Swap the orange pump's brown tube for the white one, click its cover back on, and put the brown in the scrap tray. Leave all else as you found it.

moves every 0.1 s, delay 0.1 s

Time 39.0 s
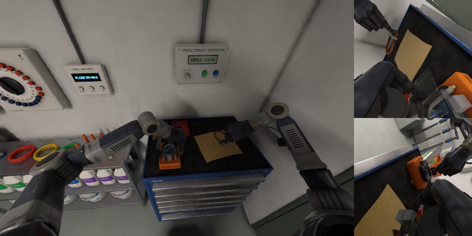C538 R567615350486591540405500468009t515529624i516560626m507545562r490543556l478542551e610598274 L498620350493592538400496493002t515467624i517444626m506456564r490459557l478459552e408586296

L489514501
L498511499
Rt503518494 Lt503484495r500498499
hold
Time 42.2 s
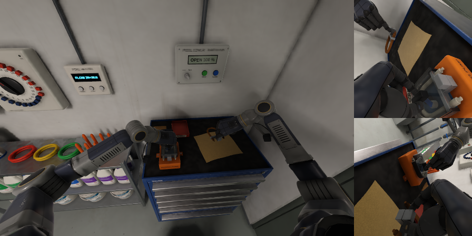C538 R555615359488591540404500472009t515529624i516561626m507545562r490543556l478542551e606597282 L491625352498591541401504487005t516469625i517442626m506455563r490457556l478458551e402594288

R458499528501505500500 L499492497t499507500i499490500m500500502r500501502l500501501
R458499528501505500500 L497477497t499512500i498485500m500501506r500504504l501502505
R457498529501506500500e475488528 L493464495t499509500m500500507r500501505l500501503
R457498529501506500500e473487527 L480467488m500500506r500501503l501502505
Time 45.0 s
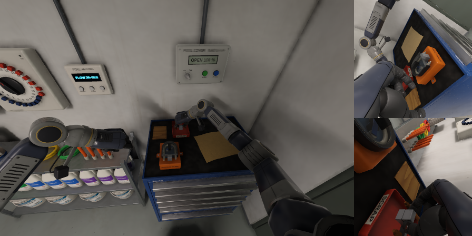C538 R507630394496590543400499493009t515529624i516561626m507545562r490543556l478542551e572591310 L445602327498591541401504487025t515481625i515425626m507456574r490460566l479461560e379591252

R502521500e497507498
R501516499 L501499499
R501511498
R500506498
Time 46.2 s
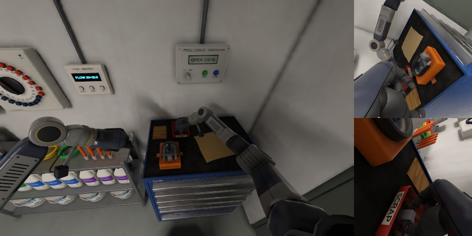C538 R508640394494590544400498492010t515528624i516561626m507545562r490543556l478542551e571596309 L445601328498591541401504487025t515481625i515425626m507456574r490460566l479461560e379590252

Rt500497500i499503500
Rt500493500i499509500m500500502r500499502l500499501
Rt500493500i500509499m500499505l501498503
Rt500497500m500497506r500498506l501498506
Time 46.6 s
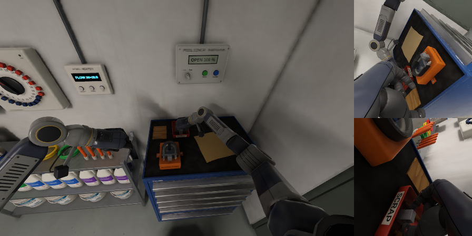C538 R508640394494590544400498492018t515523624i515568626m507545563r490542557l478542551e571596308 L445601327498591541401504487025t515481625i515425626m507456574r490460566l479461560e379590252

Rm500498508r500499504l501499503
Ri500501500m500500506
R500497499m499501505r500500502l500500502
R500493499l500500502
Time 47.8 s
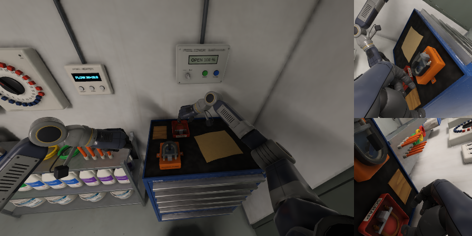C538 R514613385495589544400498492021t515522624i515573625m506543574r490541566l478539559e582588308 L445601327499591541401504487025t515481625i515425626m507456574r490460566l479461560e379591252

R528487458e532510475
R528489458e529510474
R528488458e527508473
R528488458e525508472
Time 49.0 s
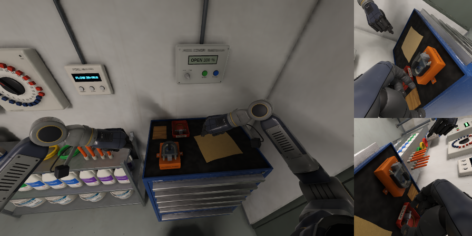C538 R539601347494590544400498492021t515522624i515573625m506543574r490541566l479539560e608596281 L445602328498591541401504487025t515481625i515425626m507456574r490460566l479461560e379591252

hold
hold
hold
R500500499
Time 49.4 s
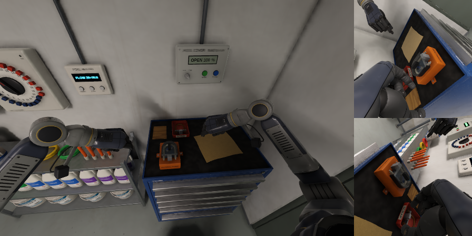C538 R539601347494590544400498492021t515522624i515573625m506543574r490541566l479539560e608596281 L445601328498591541401504487025t515481625i515425626m507456574r490460566l479461560e379591252

hold
hold
hold
hold
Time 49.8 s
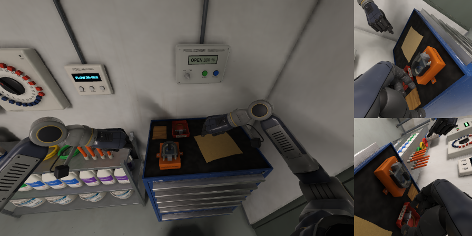C538 R539601347494590544400498492021t515522624i515573625m506543574r490541566l479539560e608596281 L445602328498591541401504487025t515481625i515425626m507456574r490460566l479461560e379591252

hold
hold
hold
hold
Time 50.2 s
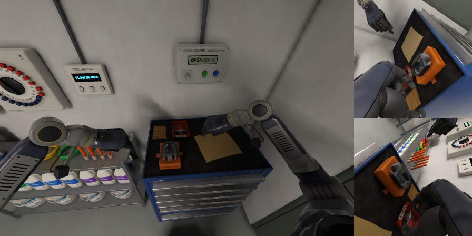C538 R539601347494590544400498492021t515522624i515573625m506543574r490541566l479539560e608596281 L445601328498591541401504487025t515481625i515425626m507456574r490460566l479461560e379591252

done
